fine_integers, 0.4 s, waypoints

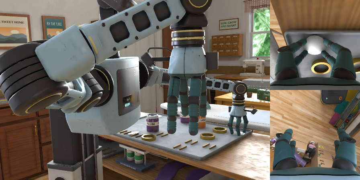R 368 -331 315, 0 0 -100, 0 100 0, 112, tips 19 -66 131, 19 66 131, -19 66 131, -19 -66 131. L 458 598 23, 0 0 -100, -43 -90 0, 41, tips 18 28 130, 19 -29 131, -19 -29 131, -19 26 130. Base. Camera 455 -846 445, -35 93 -14, 94 35 -4
36783,-33075,31477,1,31412,18,11170,1857,-6588,13114,1857,6575,13119,-1857,6573,13120,-1857,-6573,13120,45779,59780,2253,30653,-6878,-10,4079,1839,2813,13031,1857,-2886,13058,-1857,-2852,13065,-1857,2597,13007,0,0,0

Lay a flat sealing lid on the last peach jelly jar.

36792,-33043,31489,1,31417,1,11170,1857,-6583,13117,1857,6567,13123,-1857,6567,13123,-1857,-6567,13123,45765,59743,3204,30708,-6668,-16,2311,1842,2072,12930,1857,-1557,12760,-1857,-1574,12852,-1857,1336,12666,-14,-5,-1
